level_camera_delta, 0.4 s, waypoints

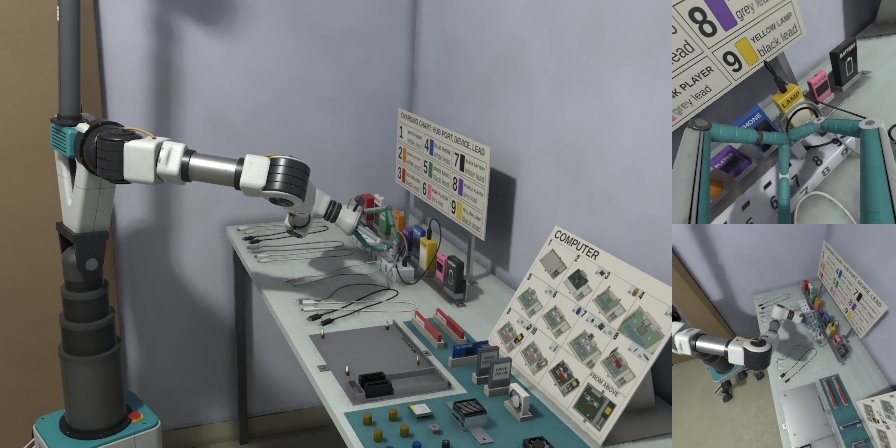R 198 716 2022, 91 40 -3, -36 78 -51, 1, tips 0 0 167, 10 6 167, -8 5 167. Base. Camera 796, 0 31 95, 100 -1 0

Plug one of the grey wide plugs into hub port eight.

R507504497500499500499t500502499i497498498m502499499 B500500500
